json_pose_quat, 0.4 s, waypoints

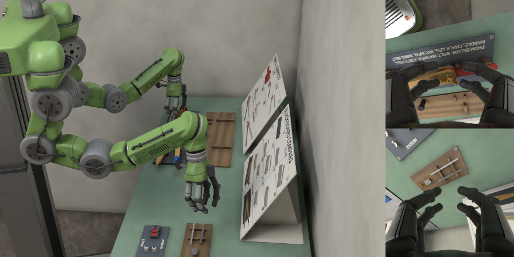R 473 -334 111, 8 -24 -97, 71 69 -12, 29, tips 18 -23 147, 18 22 147, -18 22 147, -18 -23 147. L 480 387 50, 0 -1 -100, 48 88 -1, 36, tips 18 27 131, 18 -25 131, -18 -26 131, -18 26 131. Base. Camera 291 -1436 1035, 12 85 -51, 99 -16 -4
{"right": {"position": [0.473, -0.334, 0.111], "rotation": [0.083, 0.379, 0.916, -0.099], "gripper": 0.029, "thumb": [0.018, -0.023, 0.147], "index": [0.018, 0.022, 0.147], "middle": [-0.018, 0.022, 0.147], "ring": [-0.018, -0.023, 0.147]}, "left": {"position": [0.480, 0.387, 0.050], "rotation": [0.002, 0.250, 0.968, -0.004], "gripper": 0.036, "thumb": [0.018, 0.027, 0.131], "index": [0.018, -0.025, 0.131], "middle": [-0.018, -0.026, 0.131], "ring": [-0.018, 0.026, 0.131]}, "base": [0.000, 0.000, 0.000]}

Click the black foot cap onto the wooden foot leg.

{"right": {"position": [0.516, -0.293, 0.105], "rotation": [0.192, 0.121, 0.945, -0.235], "thumb": [0.018, -0.022, 0.146], "index": [0.018, 0.023, 0.147], "middle": [-0.018, 0.023, 0.147]}, "left": {"position": [0.484, 0.386, 0.074], "rotation": [0.017, 0.110, 0.994, -0.006], "gripper": 0.041, "thumb": [0.018, 0.028, 0.131], "index": [0.018, -0.028, 0.131], "middle": [-0.018, -0.028, 0.131], "ring": [-0.018, 0.028, 0.131]}}
